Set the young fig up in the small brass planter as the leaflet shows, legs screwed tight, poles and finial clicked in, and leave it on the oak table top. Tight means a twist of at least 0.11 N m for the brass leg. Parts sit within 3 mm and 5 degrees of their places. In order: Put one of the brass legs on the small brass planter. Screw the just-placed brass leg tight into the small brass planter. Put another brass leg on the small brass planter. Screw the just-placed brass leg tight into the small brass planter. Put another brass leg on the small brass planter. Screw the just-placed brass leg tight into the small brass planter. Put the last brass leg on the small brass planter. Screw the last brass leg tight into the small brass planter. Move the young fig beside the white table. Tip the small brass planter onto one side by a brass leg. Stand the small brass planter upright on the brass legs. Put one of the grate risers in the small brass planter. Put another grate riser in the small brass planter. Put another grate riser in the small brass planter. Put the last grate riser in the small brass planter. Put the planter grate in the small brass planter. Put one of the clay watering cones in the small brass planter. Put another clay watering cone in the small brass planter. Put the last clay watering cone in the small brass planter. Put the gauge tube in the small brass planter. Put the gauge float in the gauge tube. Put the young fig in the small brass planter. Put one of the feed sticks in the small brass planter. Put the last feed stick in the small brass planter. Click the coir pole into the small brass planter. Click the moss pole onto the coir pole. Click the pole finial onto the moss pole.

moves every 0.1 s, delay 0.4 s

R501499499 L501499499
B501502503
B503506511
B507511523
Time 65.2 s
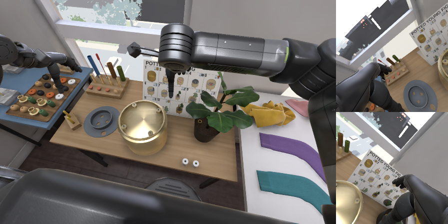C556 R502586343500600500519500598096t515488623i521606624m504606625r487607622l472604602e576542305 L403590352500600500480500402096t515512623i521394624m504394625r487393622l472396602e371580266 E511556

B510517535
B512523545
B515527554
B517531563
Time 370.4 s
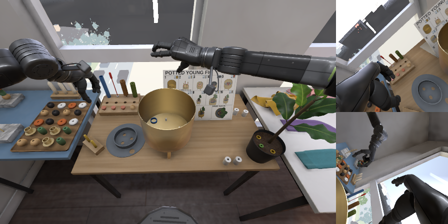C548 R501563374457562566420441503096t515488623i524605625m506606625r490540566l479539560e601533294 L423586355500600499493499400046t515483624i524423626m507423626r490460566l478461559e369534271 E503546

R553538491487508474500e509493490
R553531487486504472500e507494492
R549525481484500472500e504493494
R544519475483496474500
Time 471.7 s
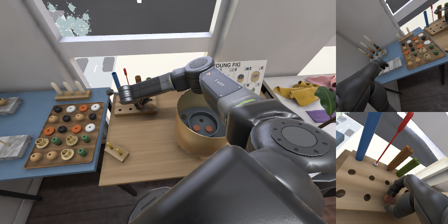C553 R460651378501600501524499597022t515527625i524563626m507564626r490540566l478539560e526570344 L361580247501600500536500407096t514531612i521376612m504375613r487375610l471379589e386547150 E464552

R501482500t502525491i498487495m500489495r500500497
R502470500500497500500t502524492i498488496r500500497l500500498e508482506
R504461498500494500500r500500497l500501498e514476508
R509451497500491500500e524471509
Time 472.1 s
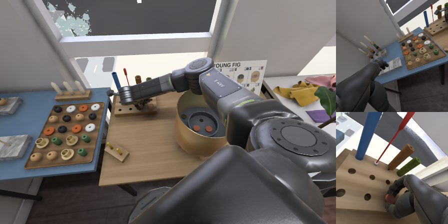C553 R460651378501600501524499597019t515529624i524563625m506563625r490540563l479540557e526571344 L361580247501600500536500407096t514531612i521376612m504375613r487375610l471379589e386547150 E464552

R515445494500488500500t502523492m500490496r500501498l500501498e533470508
R521441492500484501500e543467506
R526441489499482501500
R532442487499480501500i498489496r500501498l500501498
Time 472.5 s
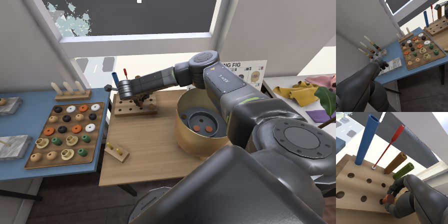C553 R461638377501600501519499598019t515529624i524562625m506563625r490540559l479540554e532562347 L361580247501600500536500407096t514531612i521376612m504375613r487375610l471379589e386547150 E464552

R535443485499478501500
R538447483499476501500
R541450480499474501500t502522493r499502499e565482476
R543454478499472501500
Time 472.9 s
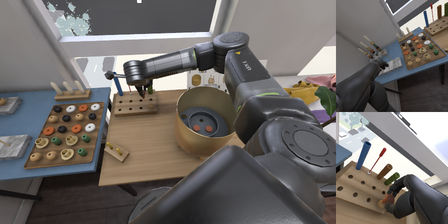C553 R469617374500600501499499600019t515529624i524563625m506563625r490541558l478541552e547551348 L361580247501600500536500407096t514531612i521376612m504375613r487375610l471379589e386547150 E464552

R545456476499469501500
R547463473499466500500
R549468470499463500500
R551479467499460500500
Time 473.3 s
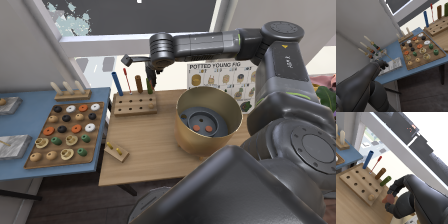C553 R486593365499600501462499592019t515529624i524563625m506563625r490542556l478542551e579542338 L361580247501600500536500407096t514531612i521376612m504375613r487375610l471379589e386547150 E464552

R551491466500458499500
R549509468500458499500e533518449
R547525471500459499500e525519453
R541540477499465500500
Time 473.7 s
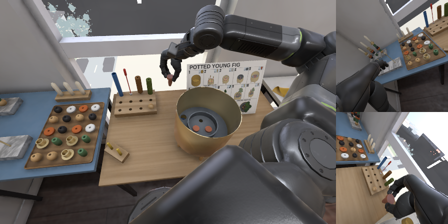C553 R505578354499600499422499563019t515529624i524563625m506563625r490543556l478542551e603545319 L361580247501600500536500407096t514531612i521376612m504375613r487375610l471379589e385547150 E464552

R533550484499472500500
R523555490499484500500
R514552495e504502486
R507539498e502501493
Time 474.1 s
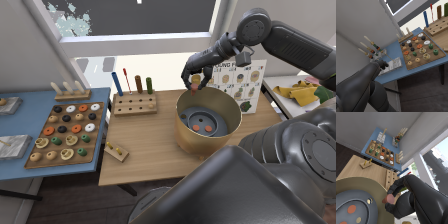C553 R526584340500600501400500509019t515529624i524563625m506563625r490543556l478542551e614552299 L361580247500600500536500407096t514531612i521376612m504375613r487375610l471379589e385547150 E464552

R502527500e500500499
R500514501e500500500
hold
hold
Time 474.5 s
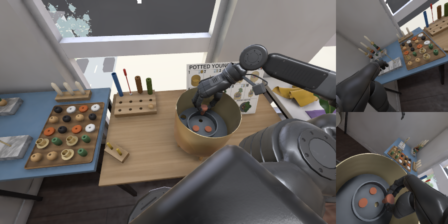C553 R534606336500600500401500490019t515529624i524563625m506563625r490543556l478542551e617553293 L361580247500600500536500407096t514531612i521376612m504375613r487375610l471379589e385547150 E464552

hold
hold
hold
R498499502
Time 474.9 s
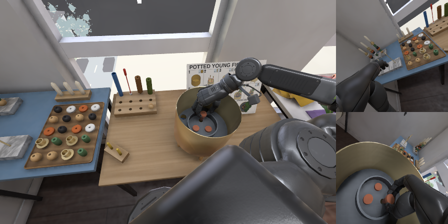C553 R535611336500600500400500490019t515529624i524563625m506563625r490543556l478542551e617553293 L361580247500600500536500407096t514531612i521376612m504375613r487375610l471379589e385547150 E464552

hold
hold
R499500501
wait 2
R500503499502500500500
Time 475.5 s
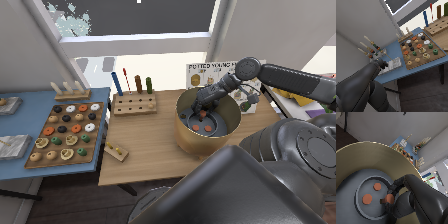C553 R534611336500600500400500490019t515529624i524563625m506563625r490543556l478542551e617553293 L361580247500600500536500407096t514531612i521376612m504375613r487375610l471379589e385547150 E464552

R500507497503499500500
R500512498
R500516500501500500500
R500517501
R499515501
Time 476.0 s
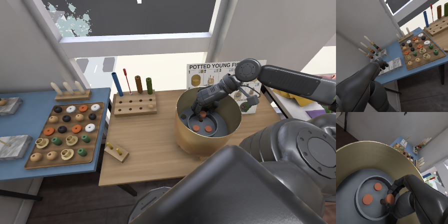C553 R534612336500600502401500490019t515529624i524563625m506563625r490543556l478542551e617553292 L361580247500600500536500407096t514531612i521376612m504375613r487375610l471379589e385547150 E464552

R499511501
R500508500
R500504500
hold
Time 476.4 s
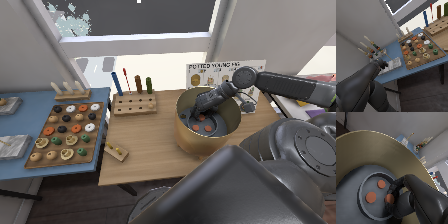C553 R534619335500600503401500490019t515529624i524563625m506563625r490543556l478542551e616552294 L361580247500600500536500407096t514531612i521376612m504375613r487375610l471379589e385547150 E464552

Rt503523492
hold
hold
Rt501512497i499495499m500495498
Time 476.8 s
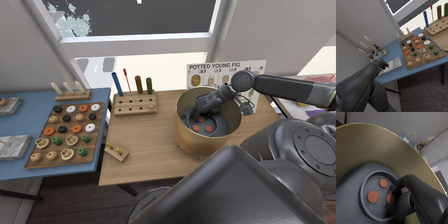C553 R534621336500600504401500490019t514528624i524562625m506563625r490543556l478542551e616552294 L361580247500600500536500407096t514531612i521376612m504375613r487375610l471379589e385547150 E464552

R500502501t500500501i500500501m500499500
Rt500499500i500501500m500501500
R500501501t500499500i500502500m500502500
R500494501t500498499i500503499
R500484501t500497500i500503500m500502500
R499472500t500493500i500508500m500507500r500499504l500499503e502505492
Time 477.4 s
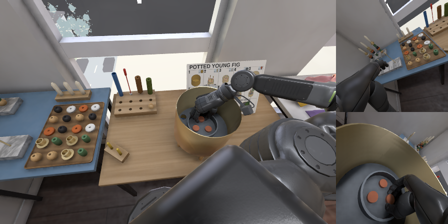C553 R534620336500600503401500490021t514527625i524563626m506564625r490543556l478542551e616552294 L361580247500600500536500407096t514531612i521376612m504375613r487375610l471379589e385547150 E464552

R497463501t501495500r500499503
R492455503r500498506l501498506
R485449507r500499504l500500503
R473449514r500500504l501499505
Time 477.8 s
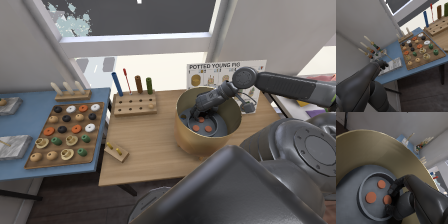C553 R534614335500600503401500490030t514523624i524568625m506568625r490543557l478542551e617552292 L361580247500600500536500407096t514531612i521376612m504375613r487375610l471379589e385547150 E464552

R463455520500501500500r500500502l501499503
R454466526500506500500r500500502
R449477530501511500500r500500502l500500501
R446488533502514500500r500500502
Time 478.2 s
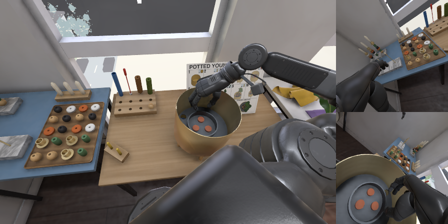C553 R528594338500600504401500490037t515520624i524573625m506573625r490541563l478540557e614551299 L361580247500600500536500407096t514531612i521376612m504375613r487375610l471379589e385547150 E464552

R445495535503516500500
R445502536504518500500r500499501e458485541 Le500501500
R445506537504518500500e455485538
R446509537504517500500e452486534
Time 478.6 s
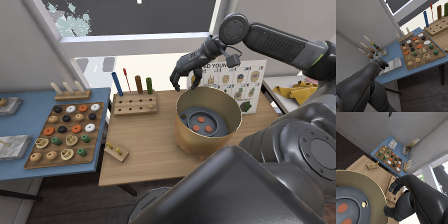C553 R508584350501600505400501503037t515520624i524573625m506573625r490541565l478539559e602546320 L361580247500600500536500407096t514531612i521376612m504375613r487375610l471379589e385547150 E464552

R447513537504516500500
R448515537504516500500
R449517537504515499500
R449518537504514499500
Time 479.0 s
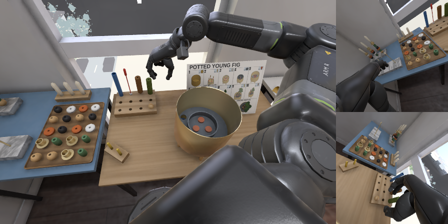C553 R486586365503600508404501527037t515520624i524573625m506573625r490540566l478539559e583540336 L361580247500600500536500407096t514531612i521376612m504375613r487375610l471379589e385547150 E464552

R449519536503513499500e438501514
R449521535503512499500e436504509
R450521535504511499500e434507504
R450523535503509500500
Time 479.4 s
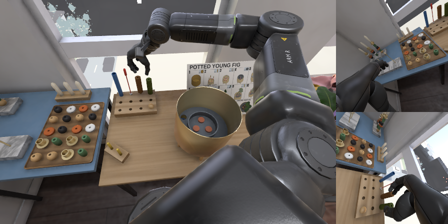C553 R464592380507599511412501547037t515520624i524573625m506573625r490540566l478539559e559539346 L361580247500600500536500407096t514531612i521376612m504375613r487375610l471379589e385547150 E464552

R452522534502506500500
R457522529502503500500
R465520523
R480518514
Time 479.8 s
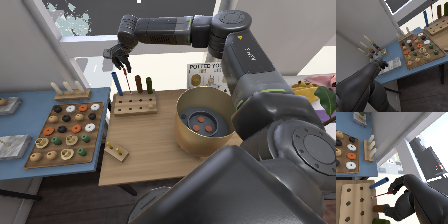C553 R442600394510599512420501560037t515520624i524573625m506573625r490540566l478539559e531542348 L361580247500600500536500407096t514531612i521376612m504375613r487375610l471379589e386547150 E464552

R494515507
R502509503
hold
hold
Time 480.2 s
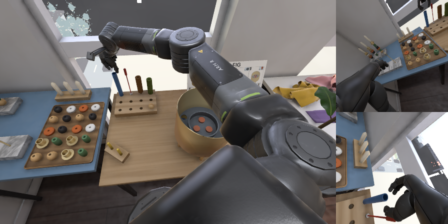C553 R427609403510599512422500562037t515520624i524573625m506573625r490540566l478539559e509550342 L361580247501600500536500407096t514531612i521376612m504375613r487375610l471379589e386547150 E464552

hold
hold
hold
R502499500
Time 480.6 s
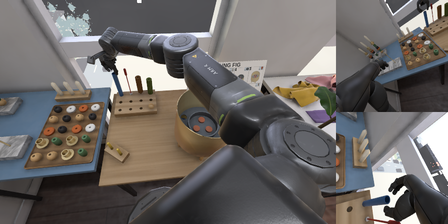C553 R427611403510599513422500562037t515520624i524573625m506573625r490540566l478539559e507552342 L361580247500600500536500407096t514531612i521376612m504375613r487375610l471379589e386547150 E464552

R504499500
R504498499
R503498499
hold
hold
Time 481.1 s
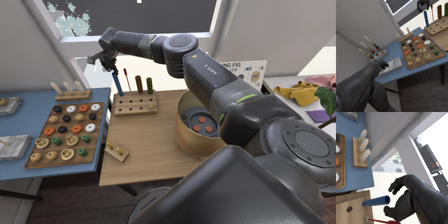C553 R427611403510599514422500562037t515520624i524573625m506573625r490540566l478539559e508552342 L361580247501600500536500407096t514531612i521376612m504375613r487375610l471379589e386547150 E464552

R501505501t500501500m500499500
R501511501500501500500t500507500i500494500m500493500
R500514500t500512500i500489500m500488500
R500513500t500503500i500497500m500498500
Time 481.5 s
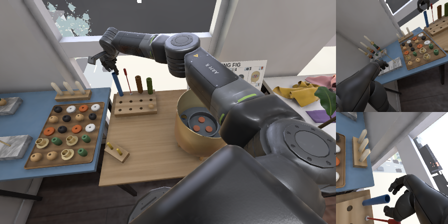C553 R427611403510599514422500562037t515520624i524573625m506573625r490540566l478539559e509552343 L361580247501600500536500407096t514531612i521376612m504375613r487375610l471379589e386547150 E464552

R500508500t501509498i499496499m500496498r500500499l501500499
R501502500500500500500t502520493i498490497m499491496r500500497l501500497
Rt503531488i498484495m499484494
Rt503529488i498484495m499485494r500500497l500500497
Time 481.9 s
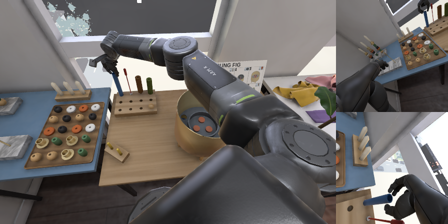C553 R427615404511599513422500563025t515526624i524567625m506566625r490540566l478539559e507554342 L361580247501600500536500407096t514531612i521376612m504375613r487375610l471379589e386547150 E464552

Rr500500497
R502497500i498484495r500500497l501501498
R502490500r500500497l501501498
R502482500t502528488r500501497l500501498
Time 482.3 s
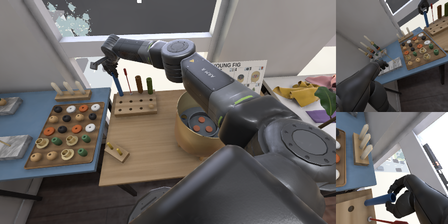C553 R427617404511599513422500563016t516532623i524564625m506562624r490540563l479539557e506555341 L361580247501600500536500407096t514531612i521376612m504375613r487375610l471379589e386547150 E464552

R502471500t502526489i497486495m500488495l500500498e503482503
R503464499500498500500t501524490i497487495r500501498l500500498e506478504
R508456497499496501500t501523491m501489495r500501498l500501498
R515453494498494502500t501522492i499488496
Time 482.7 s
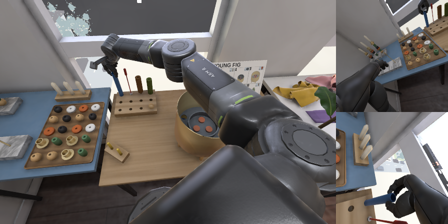C553 R427616403511599513422500563015t516533623i524564625m505562624r490540560l479540554e507555341 L361580247501600500536500407096t514531612i521376612m504375613r487375610l471379589e386547150 E464552

R524447491497492504500m500490496r500501499
R532446486495490505500r499501499
R539449482493487507500r499501499e554483509
R543453479490485508500e555489505
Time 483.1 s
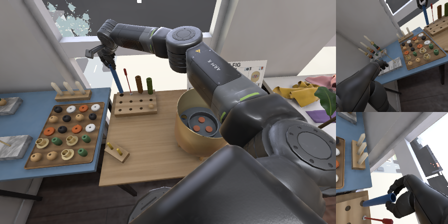C553 R429600403509599513420500560016t515532623i523564625m506563624r490541557l478541551e514544345 L361580247501600500536500407096t514531612i521376612m504375613r487375610l471379589e386547150 E464552

R547458477487483508500t502521492r500501499e552495503 Le500498500
R549462475484481508500
R551466473482479508500
R551473471480478507500
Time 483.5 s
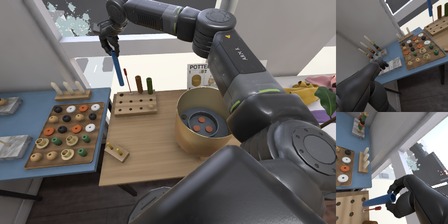C553 R441579396500600507412496547016t515532624i524564625m506563625r490542556l478542551e536537348 L361580247501600500536500407096t514531612i521376612m504375613r487375610l471379589e386547150 E464552

R551476470479477505500
R551479469479477504500t503522492m500489495e518505497
R551483466481478503500e519503497
R551486465483479502500e522503495
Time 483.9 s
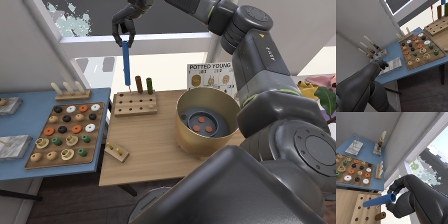C553 R461564385490598484403493522016t515532623i524564625m506563625r490543556l478542551e553539347 L361580247501600500536500407096t514531612i521376612m504375613r487375610l471379589e386547150 E464552

R552490463486481501500
R552493463490483501500
R554496461497487502500
R554500460504492504500
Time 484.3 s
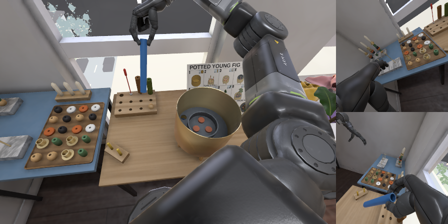C553 R482556370494589456401490493016t516532624i524564625m506563624r490543556l478542551e562541345 L361580247501600500536500407096t514531612i521376612m504375613r487375610l471379589e386547150 E464552

R555505460514498508500
R554510461523504511500
R547518467531510513500
R537525477534512515500e565500413
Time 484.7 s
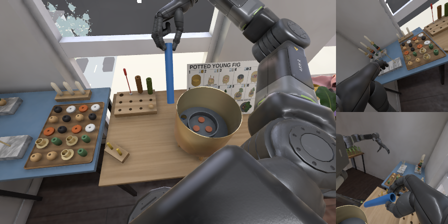C553 R504553354502586448405486474016t516532624i524564625m506562624r490543556l478542551e581544338 L361580247501600500536500407096t514531612i521376612m504375613r487375610l471379589e386547149 E464552

R523533493529509514500e544505427
R509538506521503511500e524505452
R501535510512500506500e509502478
R499526507504499503500
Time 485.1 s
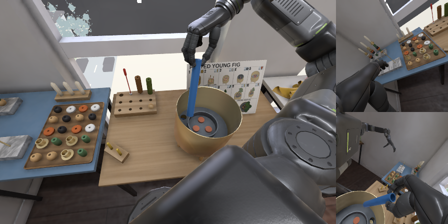C553 R523560341485597482405480475016t516532624i524564625m506562624r490543556l478542551e610544308 L361580247500600500536500407096t514531612i521376612m504375613r487375610l471379589e385547150 E464552

R499513503501499501500
hold
hold
R500499500
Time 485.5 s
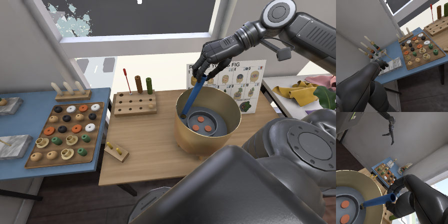C553 R527574343471595509407475473016t516532624i524564625m506562624r490543556l478542551e616546296 L361580247500600500536500407096t514531612i521376612m504375613r487375610l471379589e385547150 E464552

Ri497487496
hold
hold
R498500502
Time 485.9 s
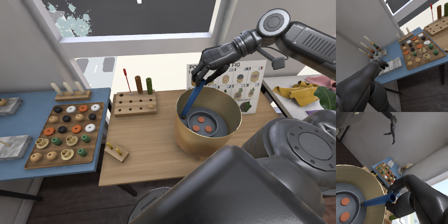C553 R527576343471595510407474472016t516532624i524564625m506562624r490543556l478542551e616546296 L361580247500600500536500407096t514531612i521376612m504375613r487375610l471379589e385547150 E464552

R497500502
hold
hold
R499500501
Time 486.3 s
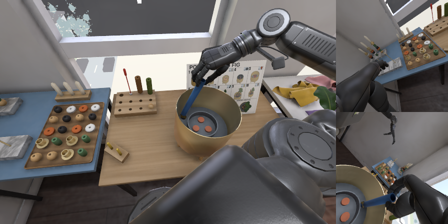C553 R527576343471595509407474472016t516532624i523564625m506562624r490543556l478542551e616546296 L361580247500600500536500407096t514531612i521376612m504375613r487375610l471379589e385547150 E464552

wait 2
R500501501499500500500
R500503501497499500500
R501504501496499501500
R501504501497500501500
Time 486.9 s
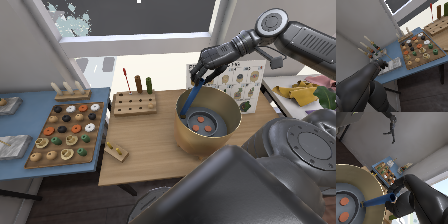C553 R526576344471595509407474472016t516532624i523564625m506562624r490543556l478542551e616546296 L361580247500600500536500407096t514531612i521376612m504375613r487375610l471379589e385547150 E464552

R500504500498500500500
R499504500t501522492i498488496m500490496
R499504501
R499504501
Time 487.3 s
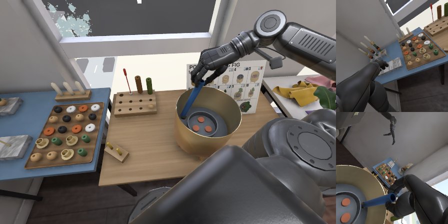C553 R527578344470595506408472473016t516532624i523564625m506562624r490543556l478542551e616546297 L361580247500600500536500407096t514531612i521376612m504375613r487375610l471379589e385547150 E464552

R499502501500500499500
R498501501501500497500
R496500500501500496500
R494499499501500496500
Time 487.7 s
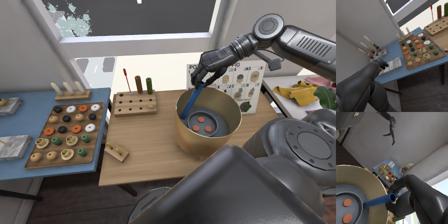C553 R527580344470595505408472473016t515532624i523564625m507563625r490543556l478542551e615546297 L361580247500600500536500407096t514531612i521376612m504375613r487375610l471379589e385547150 E464552

R494500499501500496500
R494500499501500497500
R493500499501500497500
R493500499501500497500
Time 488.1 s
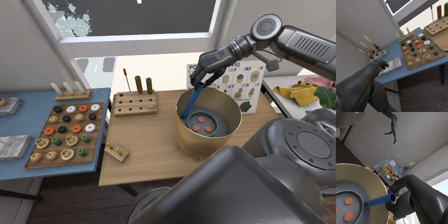C553 R526580343473596505407476473016t515532624i523564625m507563625r490543556l478542551e615546298 L361580247500600500536500407096t514531612i521376612m504375613r487375610l471379589e385547150 E464552

R494501499501500497500
R494502500501500497500
R494502500501500497500
R495503500501500497500
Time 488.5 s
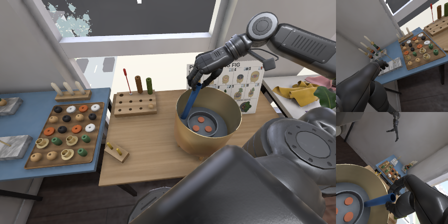C553 R524580343479597507406481472016t515532624i523564625m507563625r490543556l478542551e614545301 L361580247500600500536500407096t514531612i521376612m504375613r487375610l471379589e385547150 E464552

R495503499500500497500
R495503500500500497500
R495503500501500497500
R495503500501500497500
